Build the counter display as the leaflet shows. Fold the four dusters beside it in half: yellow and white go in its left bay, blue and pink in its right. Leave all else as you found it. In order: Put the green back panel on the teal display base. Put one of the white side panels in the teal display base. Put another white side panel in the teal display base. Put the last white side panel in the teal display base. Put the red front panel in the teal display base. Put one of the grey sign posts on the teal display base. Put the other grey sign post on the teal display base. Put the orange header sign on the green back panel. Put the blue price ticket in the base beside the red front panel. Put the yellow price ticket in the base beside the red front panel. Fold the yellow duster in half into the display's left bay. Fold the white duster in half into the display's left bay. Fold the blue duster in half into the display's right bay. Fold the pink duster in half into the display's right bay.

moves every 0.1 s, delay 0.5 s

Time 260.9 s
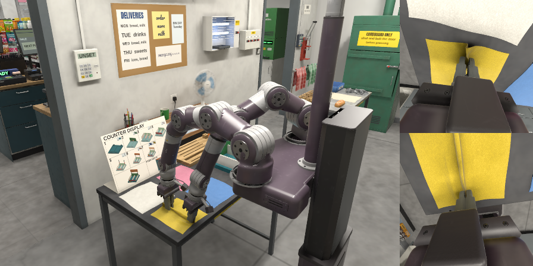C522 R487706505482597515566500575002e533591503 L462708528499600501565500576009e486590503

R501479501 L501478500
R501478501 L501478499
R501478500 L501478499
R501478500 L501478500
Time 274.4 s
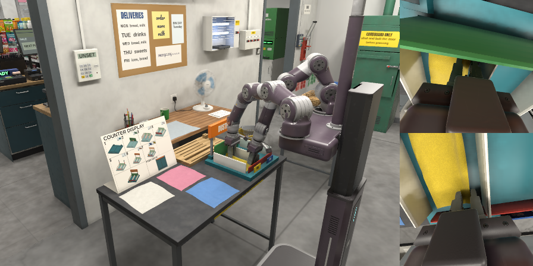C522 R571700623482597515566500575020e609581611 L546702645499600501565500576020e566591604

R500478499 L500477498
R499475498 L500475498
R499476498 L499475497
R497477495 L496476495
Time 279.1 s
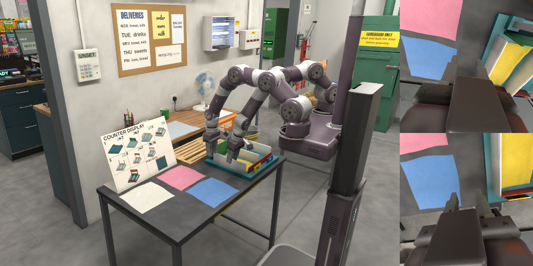C522 R538677586482597515566501575040e593569588 L514679608499600501565500576040e545565581

B524554500
B526559500
B527562501
B528564501
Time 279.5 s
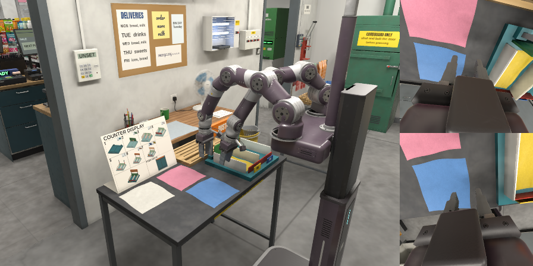C522 R527677581481597515566501575040e583569584 L502679603499600501565500576040e535566577

B528564500
B528564500
B527562501
B525558501
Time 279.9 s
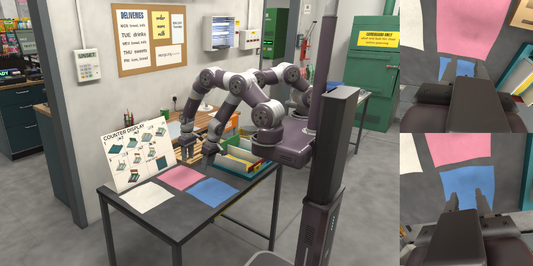C522 R503678570482597515566501575040e561569573 L478679592499600501565500576040e512565566

B523553500
B521548500
B518541500
B514533501
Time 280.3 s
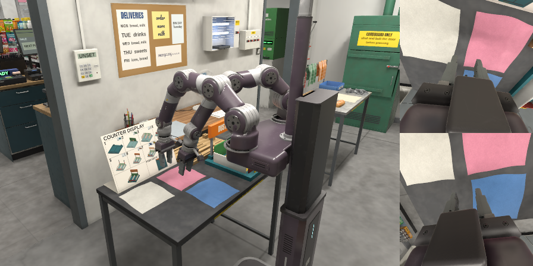C522 R476678556482597515566501576040e534569560 L451680578499600501565500576040e486565553

B511524501
R503498501 B507516500
hold
hold
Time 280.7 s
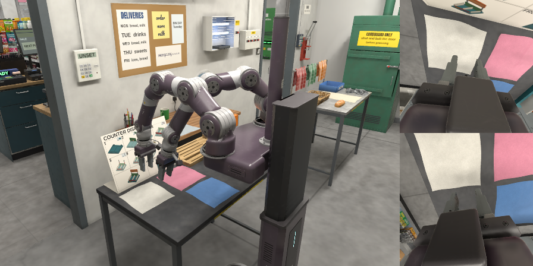C522 R454678546482597515565501576040e511569549 L429680567499600501565500576040e463565542

hold
hold
hold
hold
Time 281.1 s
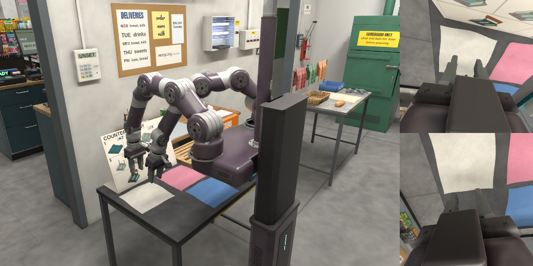C522 R444678541482597515565501576040e500569544 L420680563499600501565500576040e452565536

hold
hold
hold
R502502500 L502502500
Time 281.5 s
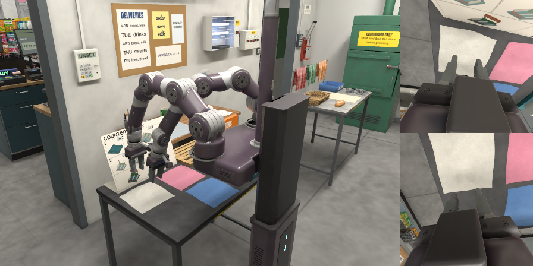C522 R445677542481597515565501576040e500569544 L420679563499600501565500576040e452565536

R501507500 L501507500
R501515499500501500500 L501515501500501500500
R501522499500502500500 L501522502500502500500
R502527499500502500500 L502527502500503500500
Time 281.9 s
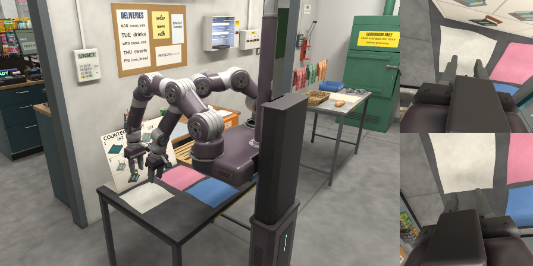C522 R445678541482597515565501576040e500569543 L420679563499600501565500576040e451565536

R502530498500502500500 L503530502500503500500
R502532498500503500500 L503532502500503500500
R502532498 L502532502
R502526499500501501500 L502526501
